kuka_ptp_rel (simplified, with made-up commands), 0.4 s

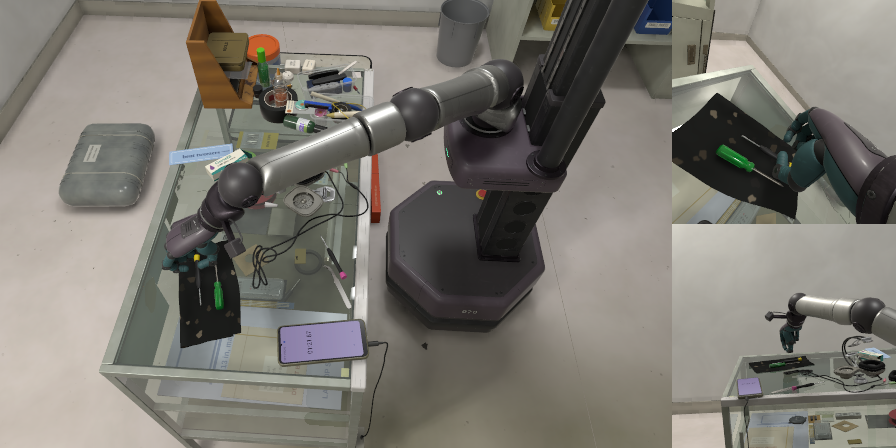R joints -48 71 -39 25 25 50 18, 694 490 793, 6 2 -100, 95 32 6, 7, tips 17 31 106, 18 63 108, 7 43 73, -10 40 64, -22 40 56. Torso joints 470. Camera 385 966 1631, 3 -58 -81, -100 -6 0

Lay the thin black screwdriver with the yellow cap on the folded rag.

PTP_REL {A1 -0.28, A2 -0.84, A3 0.00, A4 0.79, A5 -0.05, A6 0.14, A7 -0.28}
GRIP(16.9)
SET_thumb({thumb_x -1.0, thumb_y -10.9, thumb_z 1.0})
SET_index({index_x -1.9, index_y 12.1, index_z -0.9})
SET_middle({middle_x 0.0, middle_y 0.0, middle_z 1.6})
SET_ring({ring_x 0.1, ring_y -0.3, ring_z 1.7})
SET_little({little_x -0.2, little_y -0.1, little_z 1.5})
